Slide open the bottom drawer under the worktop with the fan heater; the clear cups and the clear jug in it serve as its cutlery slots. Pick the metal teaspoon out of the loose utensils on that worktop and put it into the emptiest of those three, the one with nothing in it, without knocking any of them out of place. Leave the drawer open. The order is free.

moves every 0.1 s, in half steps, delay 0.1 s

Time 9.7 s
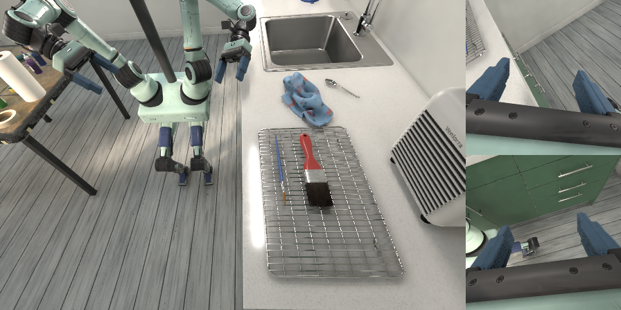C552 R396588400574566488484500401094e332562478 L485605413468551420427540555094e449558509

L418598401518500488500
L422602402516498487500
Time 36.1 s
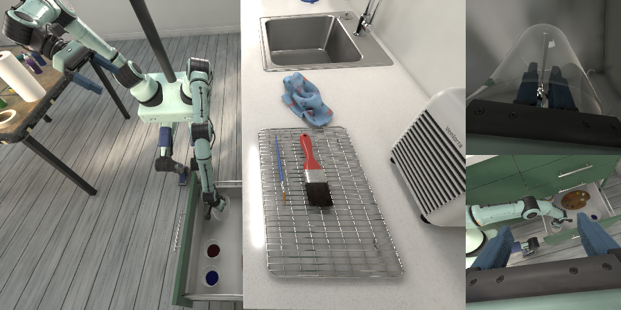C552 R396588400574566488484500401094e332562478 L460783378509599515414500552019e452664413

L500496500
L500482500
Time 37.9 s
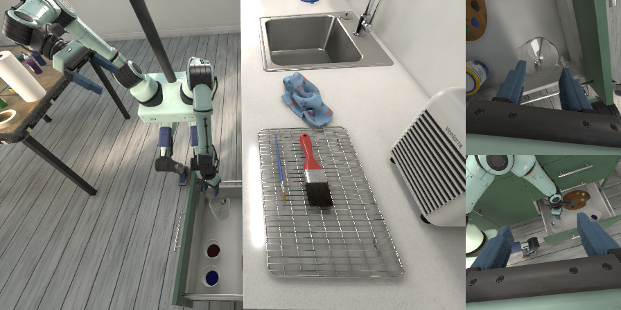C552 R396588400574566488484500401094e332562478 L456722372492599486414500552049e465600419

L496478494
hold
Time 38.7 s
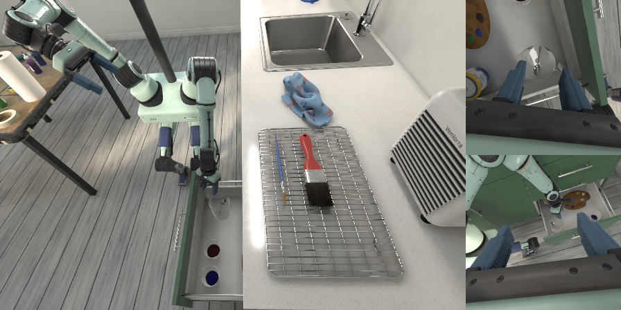C552 R396588400574566488484500401094e332562478 L455719371489598482414500552049e467598420

hold
hold
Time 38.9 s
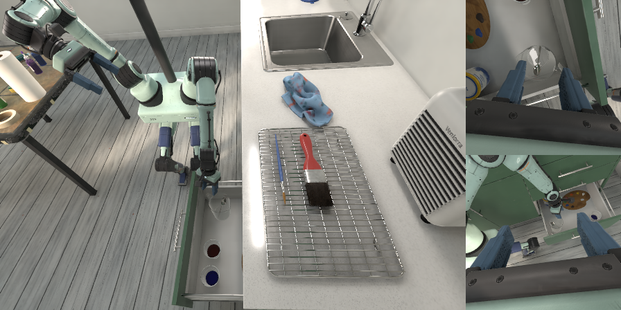C552 R396588400574566488484500401094e332562478 L455719371489598482414500552049e467598420

hold
hold
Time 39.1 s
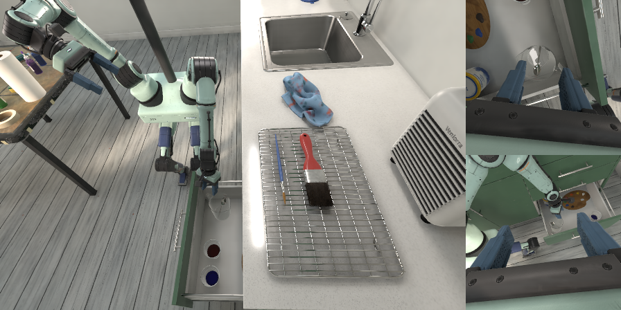C552 R396588400574566488484500401094e332562478 L455719371489598482414500552049e467598420

done
